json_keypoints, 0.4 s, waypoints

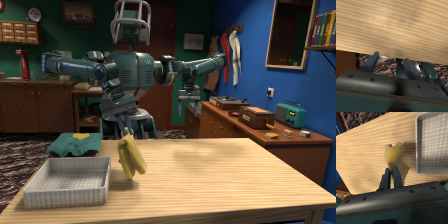R 601 -187 980, 17 28 -94, -21 -92 -32, 9. L 348 202 958, 12 -4 -99, -34 -94 0, 71. Base. Camera 1293 -386 1229, -87 44 -23, 44 90 5
{"right": {"points": [580.1, -221.6, 1093.4, 604.1, -174.0, 984.9, 597.8, -201.0, 975.6]}, "left": {"points": [333.8, 207.4, 1076.7, 332.5, 159.3, 957.8, 363.4, 244.6, 957.6]}, "base": [0.0, 0.0, 0.000]}

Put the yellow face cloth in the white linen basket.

{"right": {"points": [556.4, -382.2, 997.4, 586.8, -307.5, 907.7, 581.2, -327.5, 892.8]}, "base": [0.1, 0.2, 0.000]}
